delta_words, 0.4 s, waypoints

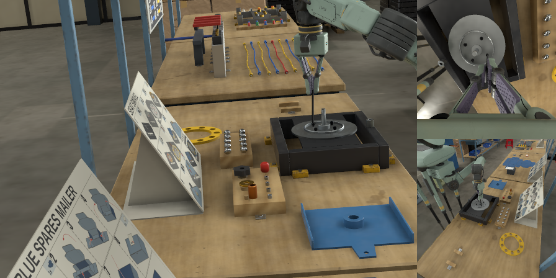R 254 431 1815, 0 100 0, -93 0 35, 4. Base. Camera 614, -3 29 96, 100 9 0

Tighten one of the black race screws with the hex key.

R down 6 tipaway 0 close 4 B500500500
